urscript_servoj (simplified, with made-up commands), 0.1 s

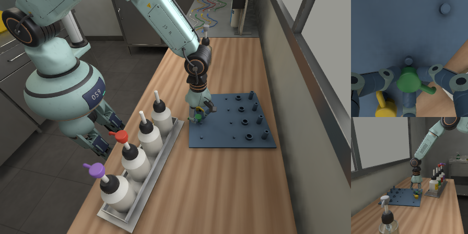R joints 3 56 83 0 37 165, 572 -31 33, 0 -1 -100, -98 -21 0, 23, tips 0 -20 145, 16 9 146, -17 10 146. Torso joints 319. Base. Camera 642 -504 556, -23 64 -73, 97 23 -10
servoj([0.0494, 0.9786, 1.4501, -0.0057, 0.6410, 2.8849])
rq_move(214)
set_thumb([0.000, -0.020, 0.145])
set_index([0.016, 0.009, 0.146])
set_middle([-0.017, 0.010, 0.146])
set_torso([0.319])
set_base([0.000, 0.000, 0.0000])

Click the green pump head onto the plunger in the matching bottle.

servoj([0.0505, 0.9643, 1.4597, -0.0054, 0.6455, 2.8835])
rq_move(241)
set_thumb([0.000, 0.003, 0.133])
set_index([-0.014, -0.008, 0.124])
set_middle([0.012, -0.008, 0.124])
